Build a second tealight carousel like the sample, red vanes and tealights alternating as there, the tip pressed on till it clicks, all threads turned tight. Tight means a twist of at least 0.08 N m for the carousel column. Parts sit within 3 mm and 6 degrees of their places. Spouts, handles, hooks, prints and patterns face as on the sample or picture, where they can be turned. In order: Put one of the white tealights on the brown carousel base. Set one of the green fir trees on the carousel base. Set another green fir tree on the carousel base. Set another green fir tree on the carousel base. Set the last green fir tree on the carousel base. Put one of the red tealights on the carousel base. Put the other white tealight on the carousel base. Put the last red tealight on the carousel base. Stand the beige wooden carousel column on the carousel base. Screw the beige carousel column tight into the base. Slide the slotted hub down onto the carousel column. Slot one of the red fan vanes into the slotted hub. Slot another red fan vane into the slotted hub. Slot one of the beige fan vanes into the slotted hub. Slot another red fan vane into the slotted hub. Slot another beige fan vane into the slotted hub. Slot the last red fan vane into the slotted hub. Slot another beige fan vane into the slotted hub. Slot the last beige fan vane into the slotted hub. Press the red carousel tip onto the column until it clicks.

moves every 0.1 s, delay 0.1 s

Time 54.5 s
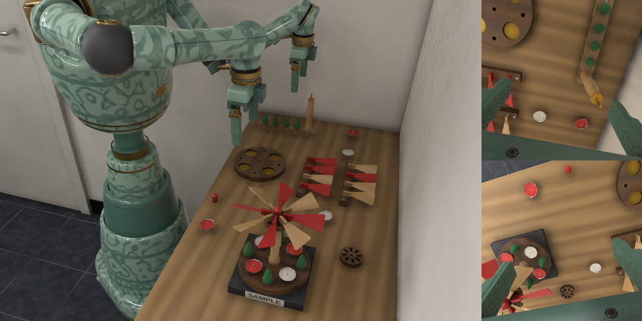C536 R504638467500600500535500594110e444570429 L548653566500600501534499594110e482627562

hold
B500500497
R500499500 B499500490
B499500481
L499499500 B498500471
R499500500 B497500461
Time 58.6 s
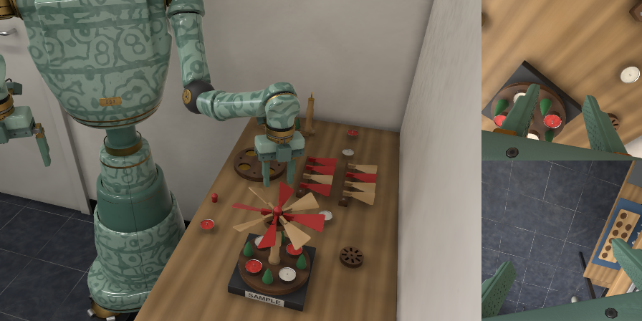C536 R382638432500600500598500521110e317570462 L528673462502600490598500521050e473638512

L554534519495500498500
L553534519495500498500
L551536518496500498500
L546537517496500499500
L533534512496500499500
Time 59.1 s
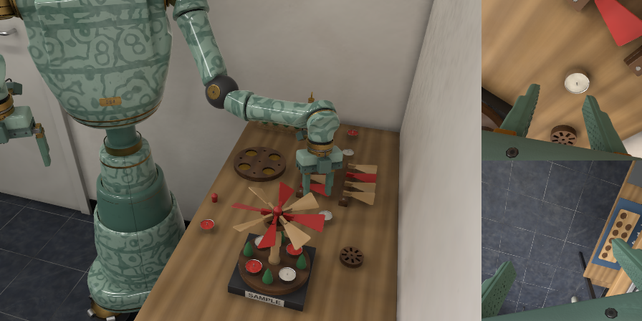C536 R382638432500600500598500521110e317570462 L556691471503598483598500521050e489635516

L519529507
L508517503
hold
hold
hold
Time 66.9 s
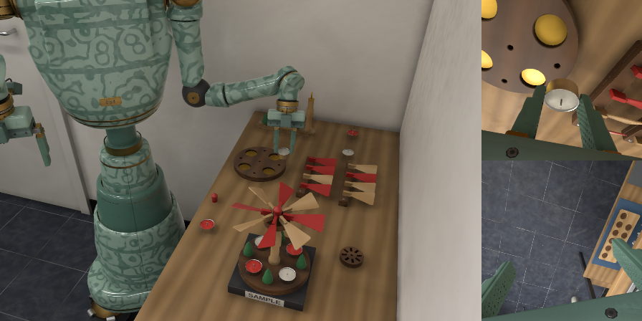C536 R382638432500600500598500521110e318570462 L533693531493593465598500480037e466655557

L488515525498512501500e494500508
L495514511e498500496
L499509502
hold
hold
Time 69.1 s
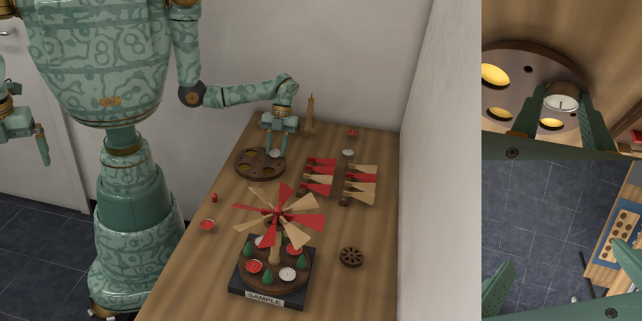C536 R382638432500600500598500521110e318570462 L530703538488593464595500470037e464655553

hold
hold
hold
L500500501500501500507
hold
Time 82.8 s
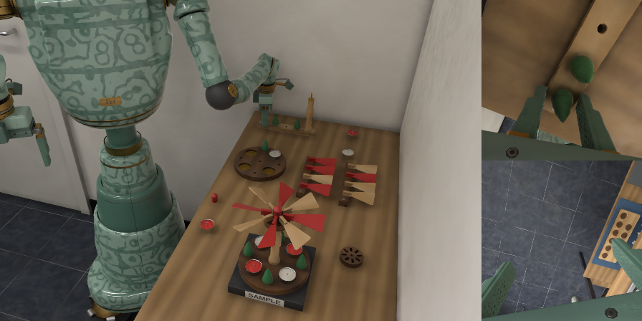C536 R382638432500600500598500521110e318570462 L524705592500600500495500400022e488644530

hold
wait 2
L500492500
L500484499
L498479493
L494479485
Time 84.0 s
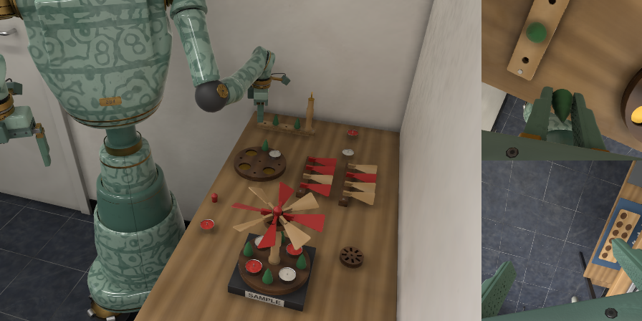C536 R382638432500600500598500521110e318570462 L518693576500600500496500400022e479637514

L477500442e453470465
L477502442e452468471
L478504445e463461472
L482508455e481460475
L487512466e494467481
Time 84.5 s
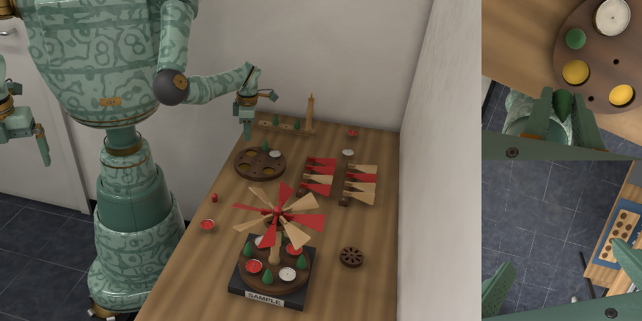C536 R382638432500600500598500521110e318570462 L505694543500600500495500400022e454616494

L493514481e502482490
L497512493e505494497
L499508499500499500500e505500500
hold
L500501501500500500500
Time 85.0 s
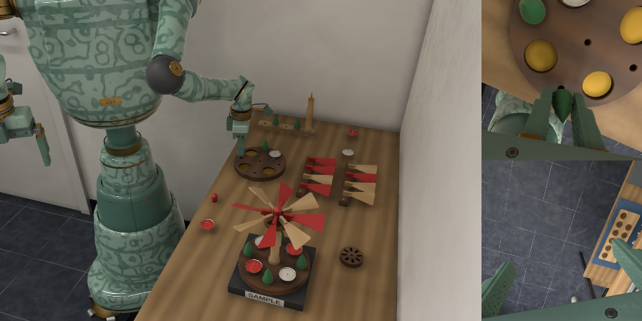C536 R382638432500600500598500521110e318570462 L502700536500600500496500400022e455612491

hold
hold
hold
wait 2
L499501501499500500500
L499503501498500500500
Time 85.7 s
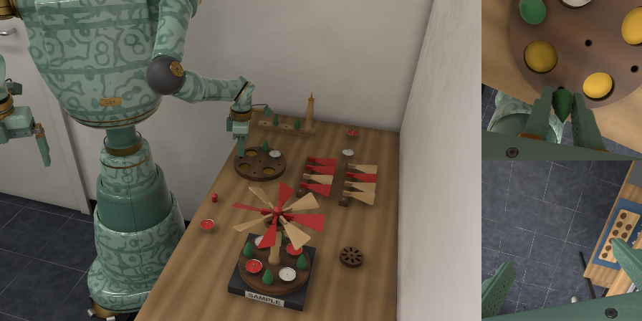C536 R382638432500600500598500521110e317570462 L502700536500600500496500400022e456612491

L499504501
L499505500
L500505500
L500506500
L500506500
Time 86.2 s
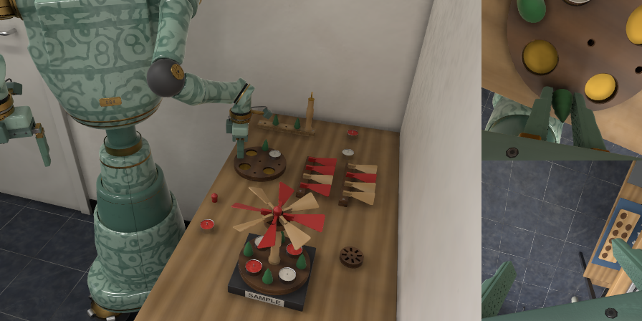C536 R382638432500600500598500521110e318570462 L501703537500600498496498400022e456614492

L499506500
L499507500
L500508500
L500509500
L500509500
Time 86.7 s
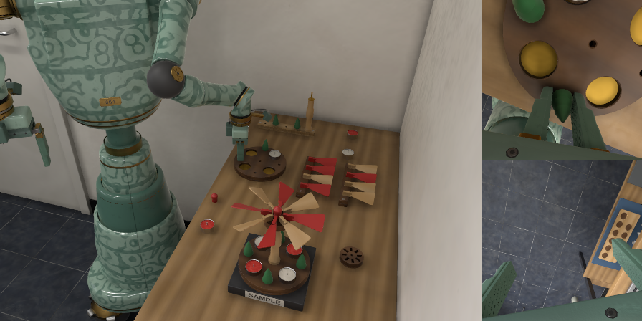C536 R382638432500600500598500521110e318570462 L501705536500600499496499400022e455615493

hold
L501500500
L500500500
hold
hold
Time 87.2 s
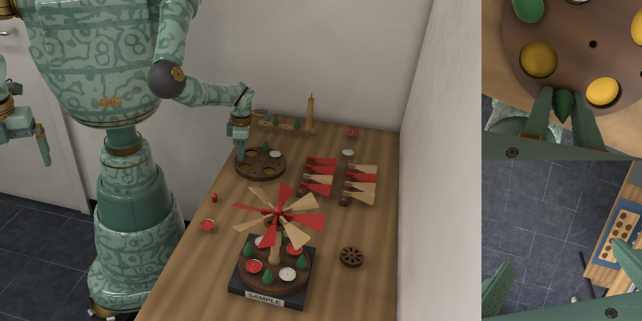C536 R383638432500600500598500521110e318570462 L502705536500600499496499400022e455616493

hold
hold
L500500500499500500510
L499500500499500501509
hold
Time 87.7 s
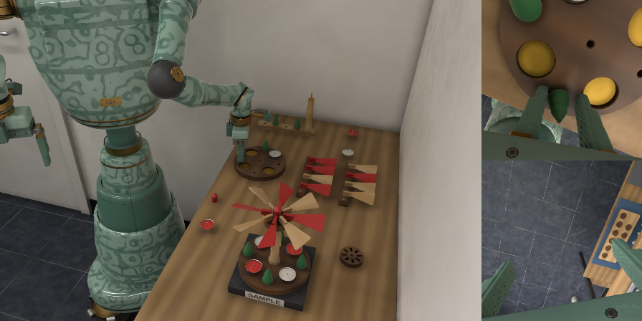C536 R382638432500600500598500521110e318570462 L502705536500600498496498400031e455616493

hold
hold
hold
L500488501500500500505
L501475502
L506467505500500499500
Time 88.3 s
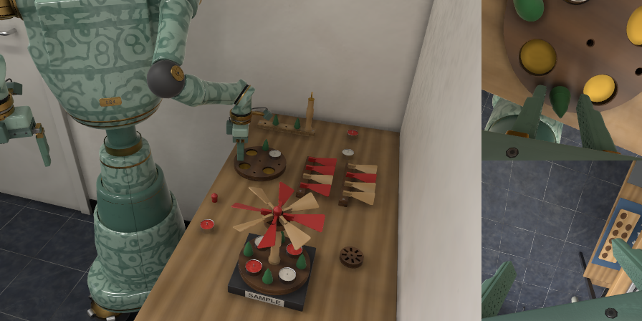C536 R382638432500600500598500521110e318570462 L502700537499600498496498400036e455613492

L512468511500500497500e513488493
L522474520500500497500
L531480529500500497500
L540487537500500496500
L545493542500500496500e555518519
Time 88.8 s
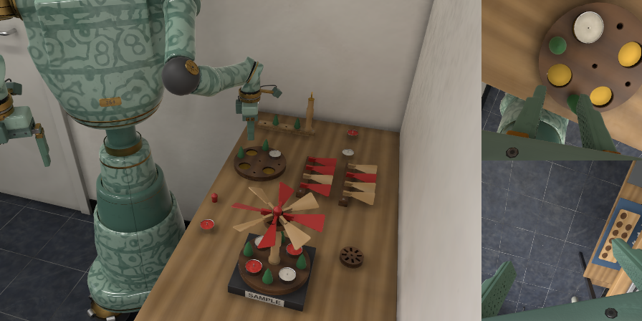C536 R382638432500600500598500521110e317570462 L514688548505600498496498400036e470614492

L547497545501500496500e557518525
L548499545501500495500e553518530
L548501545501500495500e548518535
L548502544500500495500e543516538
L546505543500500495500e537515540
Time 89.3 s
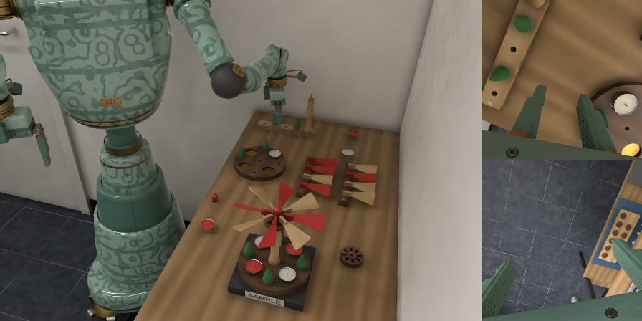C536 R382638432500600500598500521110e317570462 L537687569511599499495499400036e493622504

L542508539501500495500e530513539
L529513527
L516516514500500498500
L506512505500500498500
hold
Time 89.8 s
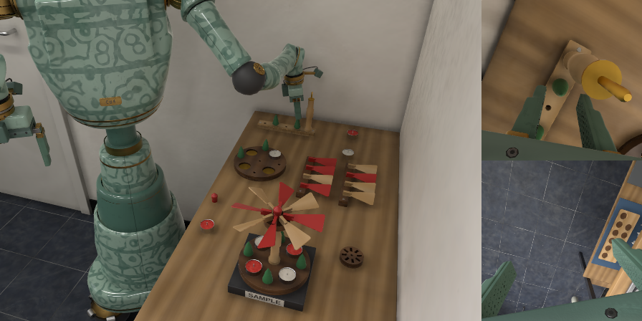C536 R382638432500600500598500521110e318570462 L553693583517599499495500400036e507628521

hold
hold
L499516500
L499530499
L499529499500500501500
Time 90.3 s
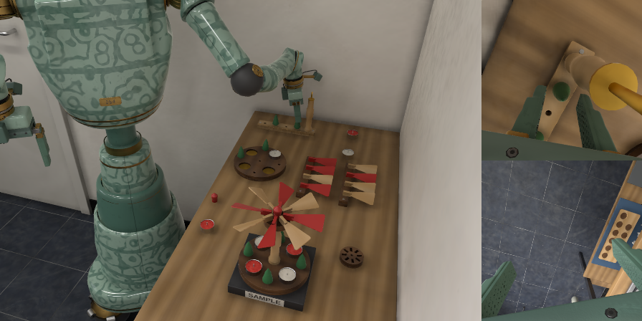C536 R382638432500600500598500521110e318570462 L553698583518598499495500400036e506629523

L499518500
L499508500
hold
L500500500
hold
L500500500500500500476
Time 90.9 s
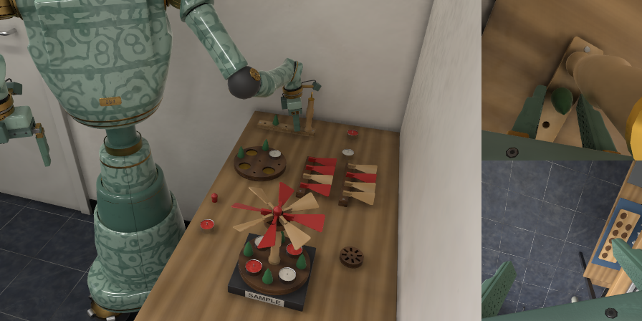C536 R382638432500600500598500521110e318570462 L553705583517599499495500400036e504633525

hold
hold
hold
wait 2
L500492500
L500485499500501500500
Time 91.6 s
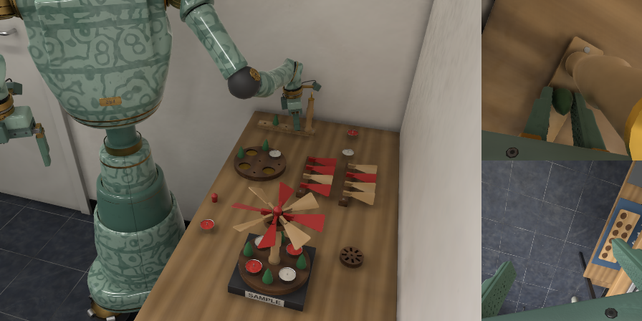C536 R382638432500600500598500521110e318570462 L553705583517599499495500400022e504633525

L498479494500505500500
L495478485500509500500
L490481472500513500500e489490475
L485486460500516501500
L481491450500519501500
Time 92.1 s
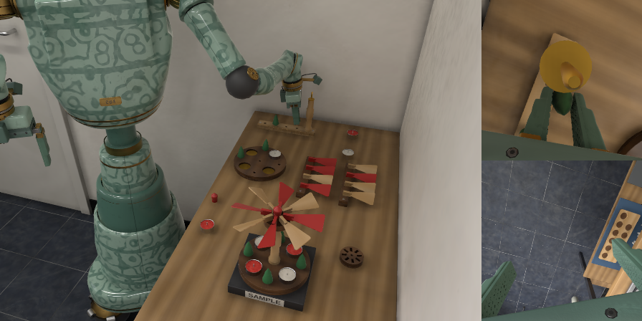C536 R382638432500600500598500521110e318570462 L550695574517599497481500402022e499628514

L480494444500521501500
L479497442499522500500
L479499442499521500500e460487472
L479502443499521500500e460487476
L480505445499520499500e461489482
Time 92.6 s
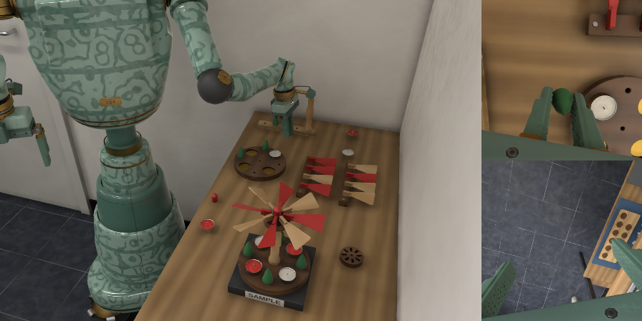C536 R382638432500600500598500521110e318570462 L539692545514599491446500416022e479622499

L484509455499517499500e467494489
L488512466499514499500e476498495
L493513482499508500500
L497512494500503500500
L499508499500501500500
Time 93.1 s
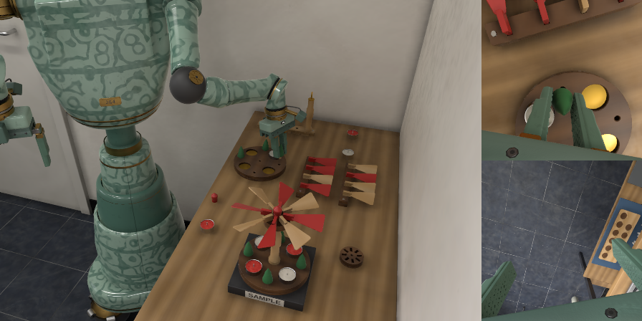C536 R382638432500600500598500521110e318570462 L533697528512598487427500431022e468621496

L500504501
L500501501
hold
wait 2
L500501501500500501500
L500503501
